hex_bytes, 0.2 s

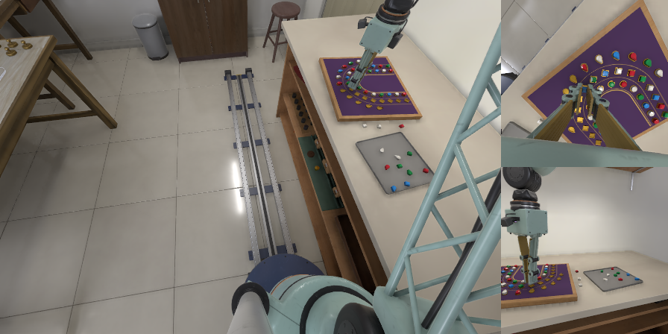R 442 565 711, 0 100 0, 68 0 73, 11. Base. Camera 625, 0 88 47, 100 0 0

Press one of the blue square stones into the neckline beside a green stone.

7FD80284C800800800FFF800800800
